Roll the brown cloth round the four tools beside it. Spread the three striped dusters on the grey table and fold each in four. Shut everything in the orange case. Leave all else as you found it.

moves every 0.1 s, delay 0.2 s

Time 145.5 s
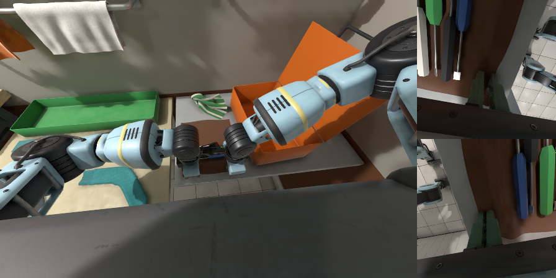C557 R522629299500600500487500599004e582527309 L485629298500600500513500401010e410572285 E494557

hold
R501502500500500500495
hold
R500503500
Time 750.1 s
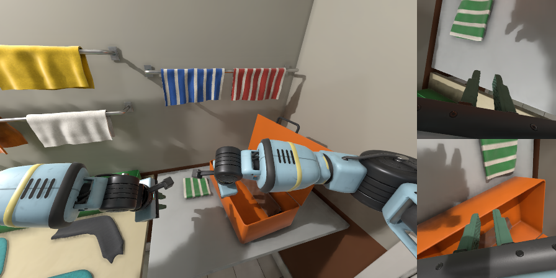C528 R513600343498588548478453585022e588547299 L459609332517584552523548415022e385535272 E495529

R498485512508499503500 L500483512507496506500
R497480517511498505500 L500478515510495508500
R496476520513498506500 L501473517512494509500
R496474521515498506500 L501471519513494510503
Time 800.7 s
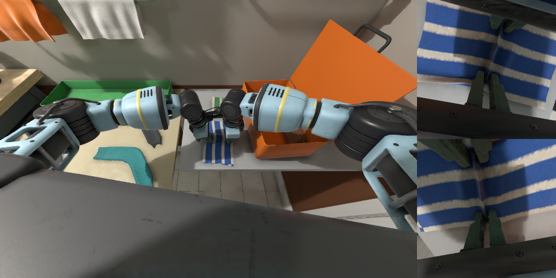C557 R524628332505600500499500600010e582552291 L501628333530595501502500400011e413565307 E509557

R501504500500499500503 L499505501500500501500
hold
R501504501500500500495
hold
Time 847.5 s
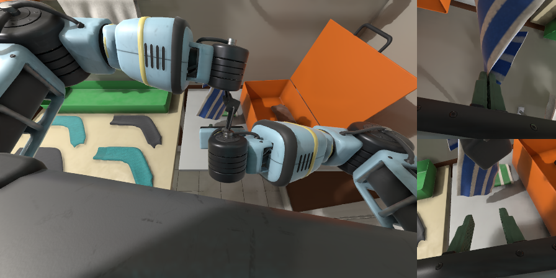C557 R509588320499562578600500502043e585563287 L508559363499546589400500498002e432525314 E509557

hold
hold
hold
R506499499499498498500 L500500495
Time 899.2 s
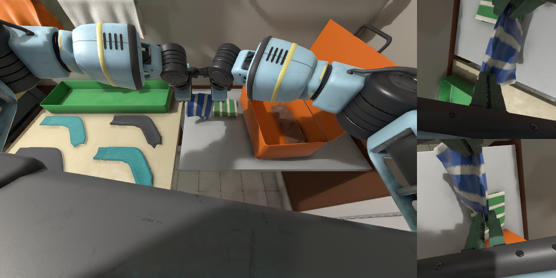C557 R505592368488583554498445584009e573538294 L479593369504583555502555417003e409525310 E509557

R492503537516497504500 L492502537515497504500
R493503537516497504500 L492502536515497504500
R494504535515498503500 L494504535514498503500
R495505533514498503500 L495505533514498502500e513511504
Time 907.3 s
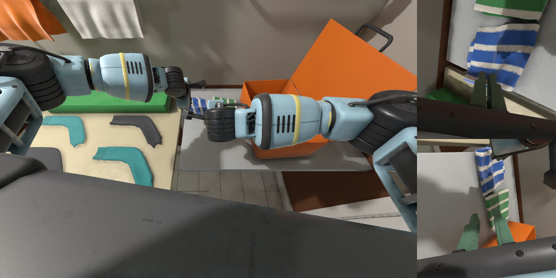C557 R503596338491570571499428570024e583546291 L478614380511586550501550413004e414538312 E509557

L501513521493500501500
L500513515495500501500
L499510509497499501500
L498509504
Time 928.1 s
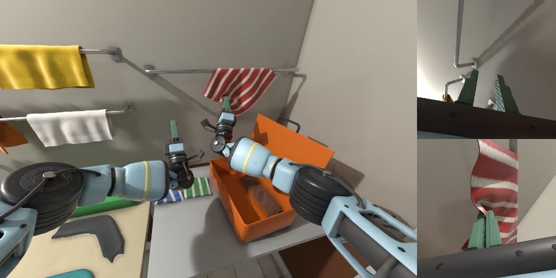C528 R519530403509434575517427434002e561560301 L465550377481433572482574564028e426550292 E496529

hold
hold
hold
hold
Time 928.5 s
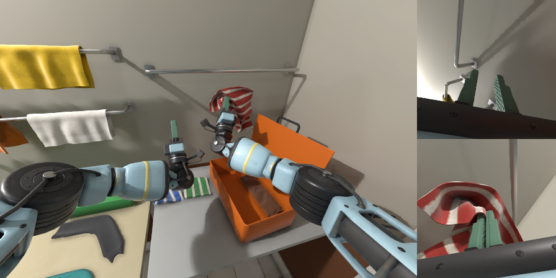C528 R519530403509434575517427434002e561560301 L465550377481433572482574564028e426550292 E496529

hold
hold
hold
hold
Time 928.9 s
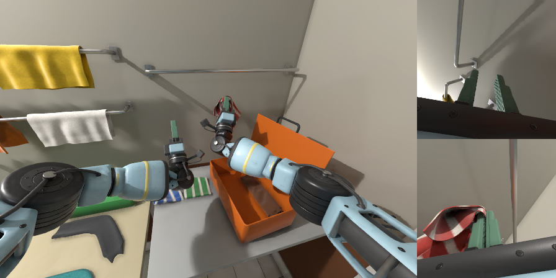C528 R519530403509434575517427434002e561560301 L465550377481433572482574564028e426550292 E496529

hold
hold
hold
hold
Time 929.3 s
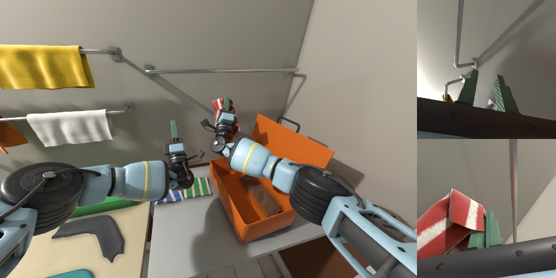C528 R519530403509434575517427434002e561560301 L465550377481433572482574564028e426550292 E496529

hold
hold
hold
hold
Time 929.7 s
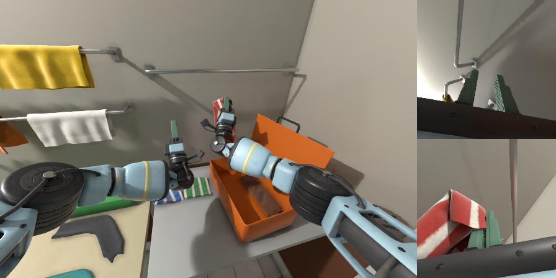C528 R519530403509434575517427434002e561560301 L465550377481433572482574564028e426550292 E496529

hold
hold
hold
hold
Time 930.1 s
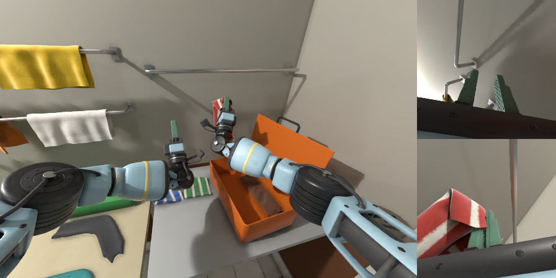C528 R519530403509434575517427434002e561560301 L465550377481433572482574564028e426550292 E496529

hold
hold
hold
hold
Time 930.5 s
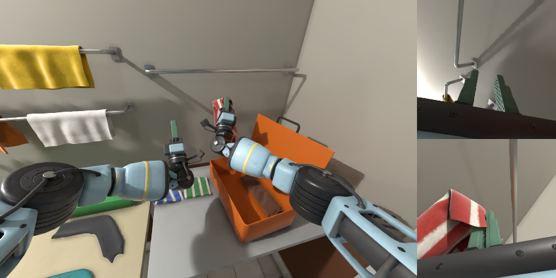C528 R519530403509434575517427434002e561560301 L465550377481433572482574564028e426550292 E496529

hold
hold
L504498501499500504500
L508496503498500508500
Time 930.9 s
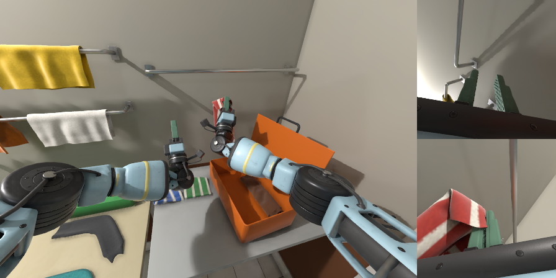C528 R519530403509434575517427434002e561560301 L465550377481433572482574564028e426550292 E496529

L512493504498500512500
L516492505497500515500
L517491506496501517500e495491500
L518491506496501518500e493491499
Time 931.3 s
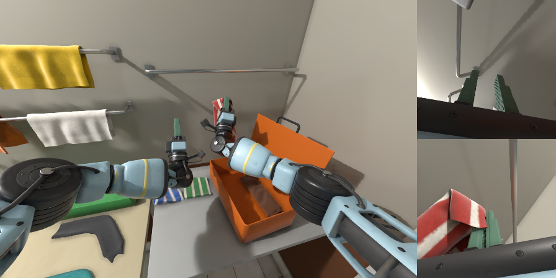C528 R519530403509434575517427434002e561560301 L470547379492433574470573562028e426546292 E496529

L517492506496500518500e494491499
L518491506497500518500e496490499
L518492506497501517500e496488498
L517492506496501517503e495487498
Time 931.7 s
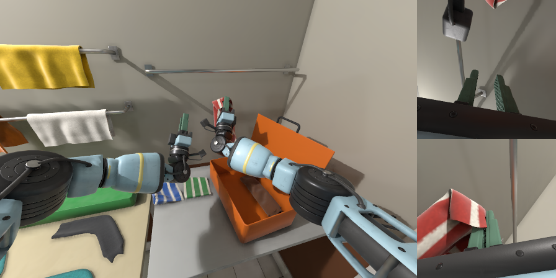C528 R519530403509434575517427434002e561560301 L478543382510438578452565558028e424542291 E496529

L517493506496500518500
L516493505496500517500e497486498
L514494504497501514500e496491498
L509496503498501510500e496496499
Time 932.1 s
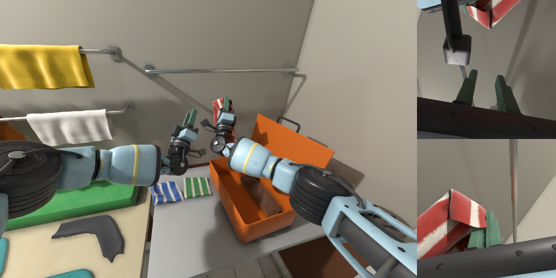C528 R519530403509434575517427434002e561560301 L485540384525447581437554555031e423536290 E496529

L505498502
hold
L500499500500500500500
hold
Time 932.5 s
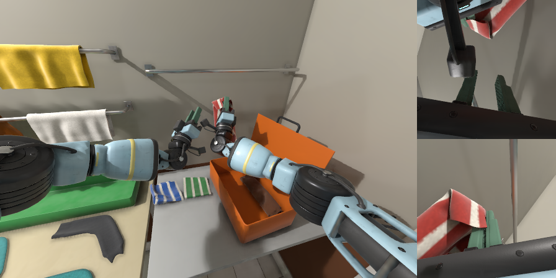C528 R519530403509434575517427434002e561560301 L488539385531451582433549555031e422535290 E496529

hold
hold
hold
hold
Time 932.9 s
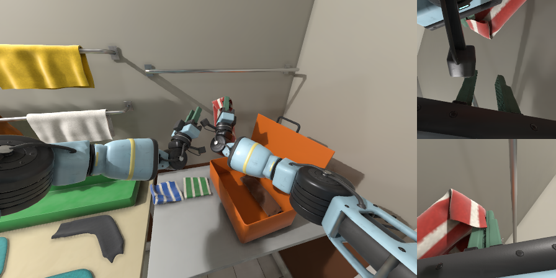C528 R519530403509434575517427434002e561560301 L488539385531451582432549555031e422535290 E496529

hold
hold
hold
hold
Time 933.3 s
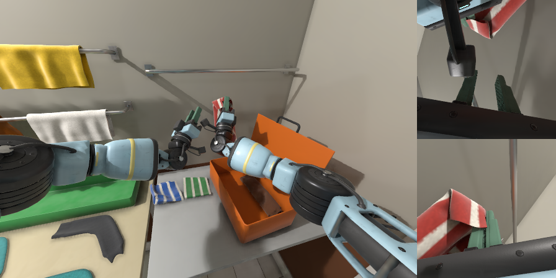C528 R519530403509434575517427434002e561560301 L488539385531451582432549555031e422535290 E496529

hold
hold
hold
hold
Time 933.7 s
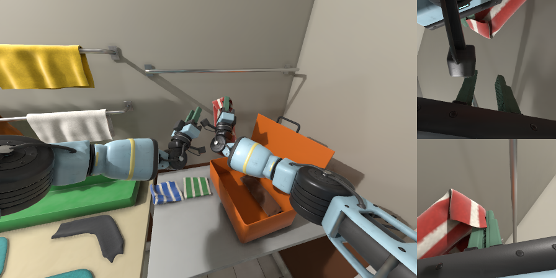C528 R519530403509434575517427434002e561560301 L488539385531451582432549555031e422535290 E496529

R500500496498499499500 L497502496499499499500
R499499491496499498500 L492504491498498496500
R500499485492498497500 L486505485496496493500
R499498479489497496500 L482508480495494491500
R499498474486496495500e542494495 L477510476494493489500e479501495
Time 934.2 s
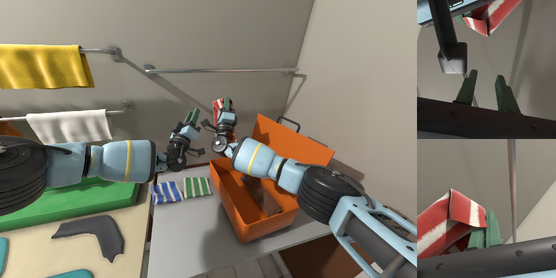C528 R519530399506439579516423439002e569560301 L485540381525452584434555551031e418535289 E495529

R497498472485496494500e539490494 L475511474494493488500e480502494
R497498470485496493500e534489494 L475511474494493488500e481504494
R497500470485496494500e529489494 L475513474493493488500e482507493
R496499472485496494500e523486494 L477512475493493488500e483506494
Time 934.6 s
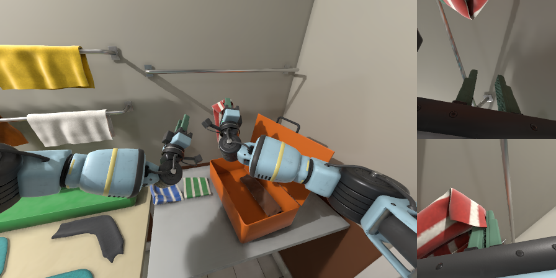C528 R518530386496457590512410458002e586557299 L474545370509458590439570539031e409536286 E495529

R495501474484495494500e518484495 L478513476493493488500e486507494
R493503477483496495500e514484496 L482514479492494488500
R491505478483496496500e508484498 L484514480491495488500
R490507479483495496500 L486515481491495488500
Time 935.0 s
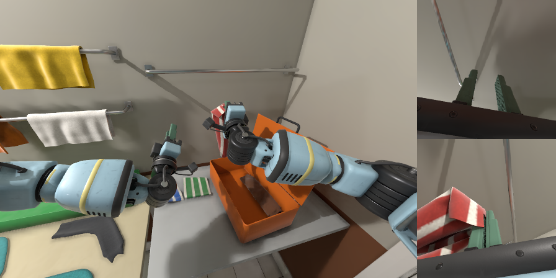C528 R516531374488480597506402480002e594551297 L465551360493468594450583524031e402539284 E496529

R490506479483495496500 L486515482491495488503
R490506479483496496500 L487515482490495489500
R490506478483496496500 L487515481490495489500
R489507479483495496500 L487515481491496489500e491506495
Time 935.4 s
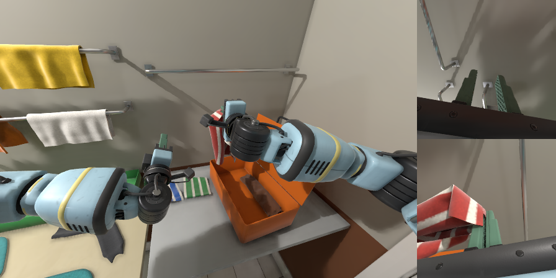C528 R512533365481505598500400505002e596544296 L459557351482484597464593509034e398542282 E495529

R489508480482495496500e496482500 L488515482491497489500e490505494
R490509483482496496500 L491514484491500489500e487505492
R490510487482497496500 L493514486491503489500
R489513491482497497500 L495513487491506490500
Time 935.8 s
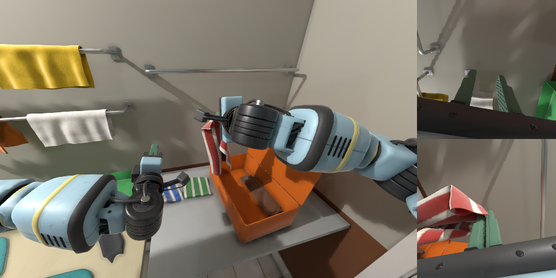C528 R507536356476531592493405530002e594538296 L454563343477501597480598494034e393545279 E495529

R488514493483497497500 L497512488491508490500
R488515495483497497500 L498513488492509491500
R489515495482498497500 L498512488492510490500
R489515494482498497500 L498511488492510490500
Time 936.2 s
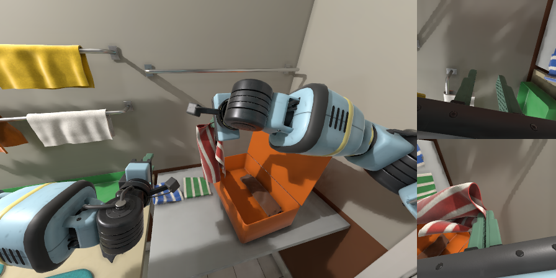C528 R503542353474554580486416552002e589535298 L453569338489516598493598483034e384547272 E495529

R489514494482498497500 L498511488492510491503
R490513494483498497500 L499511488492510491500
R491512494485498498500e484496503 L499510489493509491500
R493509495488498498500e490496501 L499508491494506493500
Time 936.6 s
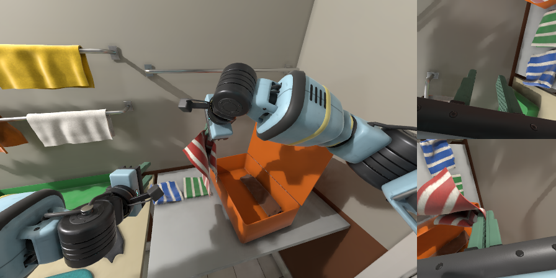C528 R498548351476574563481433572002e581534300 L452573332506528596504596471037e375548263 E496529

R495506497492499499500 L499505494496504496500
R497503498496499500500 L500502498498503498500
R500502500 L500502499
hold
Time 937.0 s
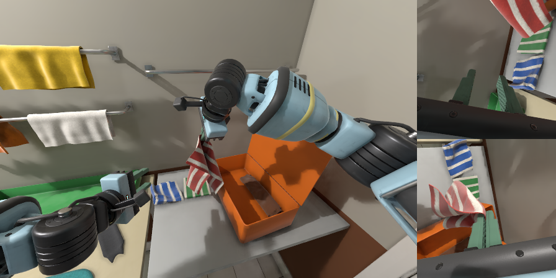C528 R496552349476582552479443579002e578534300 L452576330515534593509593465037e370549257 E495529

hold
hold
hold
hold
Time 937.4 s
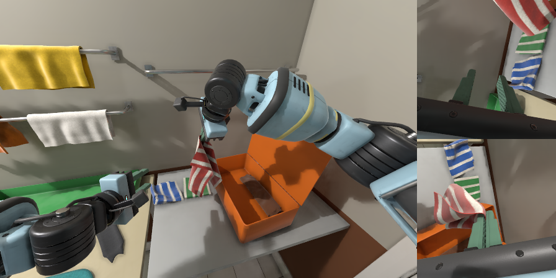C528 R496551349475582552479443579002e578534300 L452576330516534593509593465037e370549257 E495529

hold
hold
hold
hold
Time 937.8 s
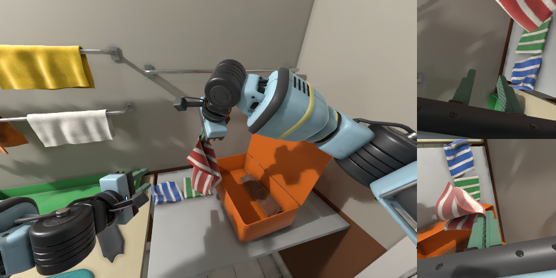C528 R496551349475582552479443579002e578534300 L452576330516534593509593465037e370549257 E495529

hold
hold
hold
hold
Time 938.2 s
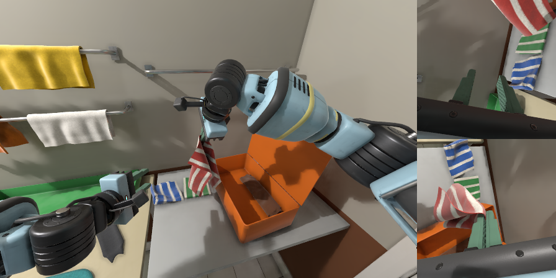C528 R496551349475582552479443579002e578534300 L452576330516534593509593465037e370549257 E496529

hold
hold
hold
hold
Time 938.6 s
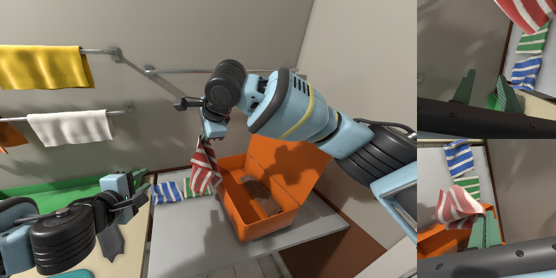C528 R496551349475582552479443579002e578534300 L452576330516534593509593465037e370549257 E496529

hold
hold
hold
hold
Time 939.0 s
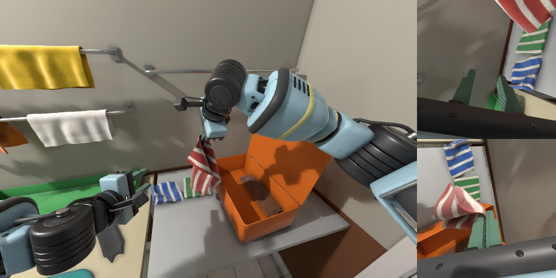C528 R496551349475582552479443579002e578534300 L452576330516534593509593465037e370549257 E496529

hold
hold
hold
hold
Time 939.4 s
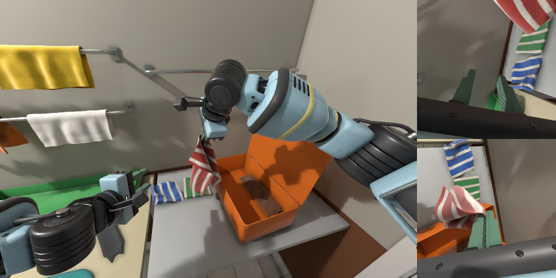C528 R496551349475582552479443579002e578534300 L452576330516534593509593465037e370549257 E496529

hold
hold
hold
hold
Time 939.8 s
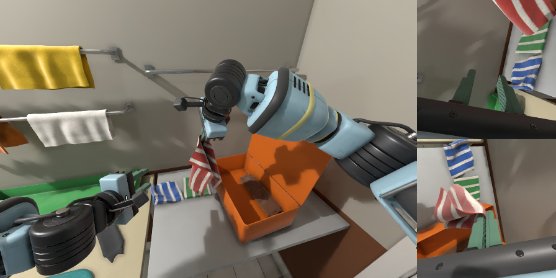C528 R496551349475582552479443579002e578534300 L452576330516534593509593465037e370549257 E496529

hold
hold
hold
hold
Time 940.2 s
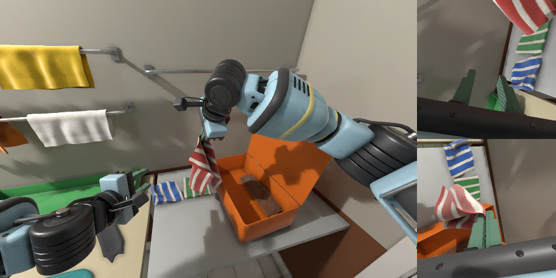C528 R496551349475582552479443579002e578534300 L452576330516534593509593465037e370549257 E496529

hold
hold
hold
hold
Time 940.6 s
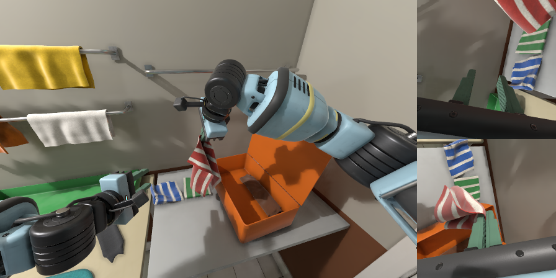C528 R496551349475582552479443579002e578534300 L452576330516534593509593465037e370549257 E496529

L501499500498501498500
L503498501496503496500
L505496501493506493500
L506496500490508491500
L506495499489509490500
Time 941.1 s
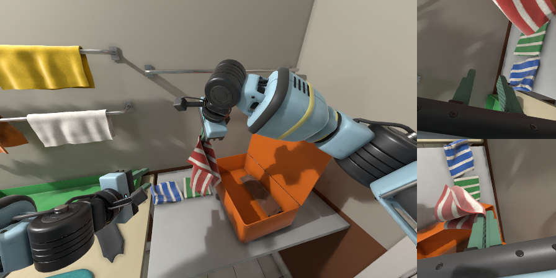C528 R496551349475582552479443579002e578534300 L453576330520537591511591461037e369547255 E496529

L507494499489510489500
L507494499489510489500e495486490
L507493499489509489500e496486492
L507493498488509489500e496490493
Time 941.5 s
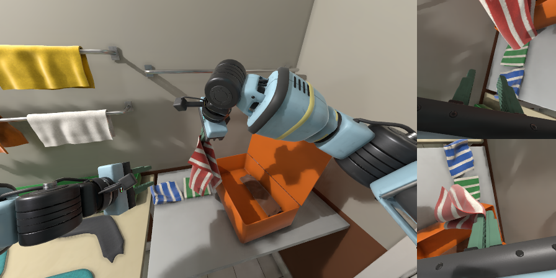C528 R496551349475582552479443579002e578534300 L456573330538546580518581445037e366543251 E495529

L507494498488510489500e499491496
L507493498489510489500
L508492498489509489500
L509494499488508489500
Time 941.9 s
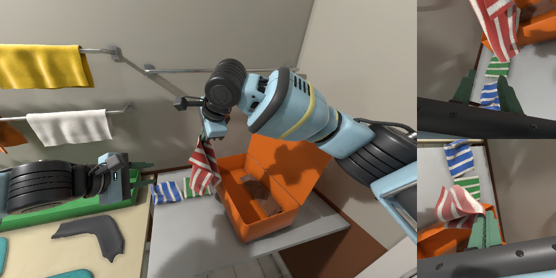C528 R496551349475582552479443579002e578533300 L459570329556551565522567429037e365538248 E495529

L510493500488508488500
L512494501488506488500
L514495503487504488500
L516495504487503487500
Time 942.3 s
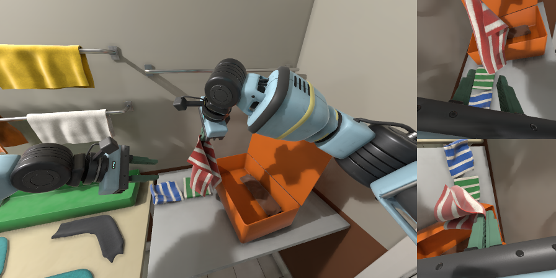C528 R496551349475582552479443579002e578533300 L462567329571550549523550416037e367538251 E495529

L517495505487503487500
L516495505487503487500e509508514
L515494505487502488500e509509513
L515494505487502488500e510513514
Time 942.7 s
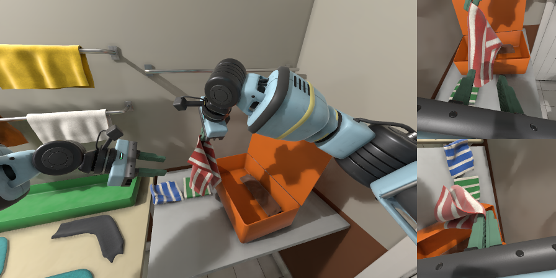C528 R496551349476582552479443579002e578533300 L469565331582544537526528408037e370542257 E496529

L515496505488502488500e510514513
L511496504490502491500
L507496502494502494500
L504499501497501497500
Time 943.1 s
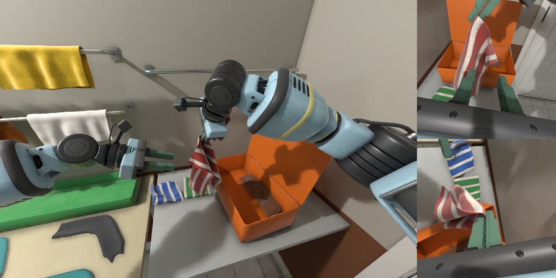C528 R496551349475582552479443579002e578534300 L476563333590534527527506404037e375548263 E496529

L501500500499500499500
hold
L500500500
hold
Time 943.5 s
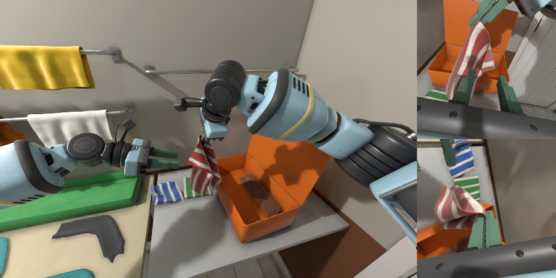C528 R496552349475582552479443579002e578534300 L477562334592532524525500403037e375549264 E496529

hold
L502501501
L505502502500500501497
L509504503
L511504503500500501500
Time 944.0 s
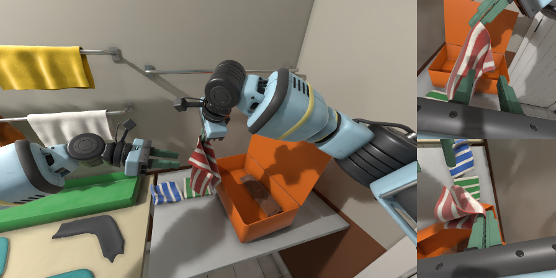C528 R496552349475582552479443579002e578534300 L478563334591532524525500403034e376549265 E496529

L512505503499500501500
L512504504499500502500
L512504504
L511504503500500501496
